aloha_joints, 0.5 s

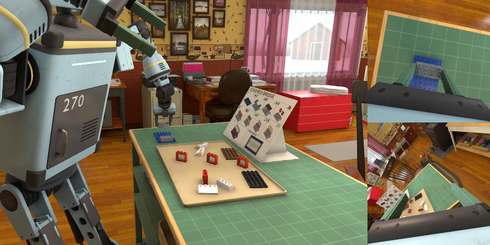R joints 91 59 -27 125 81 -87 -122, 457 -254 511, 74 40 -54, 20 -90 -39, 110. L joints 29 116 -77 115 64 -41 -32, 100 666 68, -20 34 -92, 85 52 0, 63. Torso joints 481. Base. Camera 692 -797 501, -30 92 -26, 95 31 0
[0.510, 2.018, -1.352, 2.009, 1.122, -0.723, -0.561, 0.57, 1.590, 1.036, -0.475, 2.190, 1.414, -1.517, -2.129, 1.00, 0.481, 0.000, 0.000, 0.000]

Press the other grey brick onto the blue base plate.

[0.501, 1.994, -1.372, 1.971, 1.116, -0.698, -0.563, 0.48, 1.591, 1.035, -0.476, 2.189, 1.413, -1.518, -2.128, 1.00, 0.481, 0.000, 0.000, 0.000]
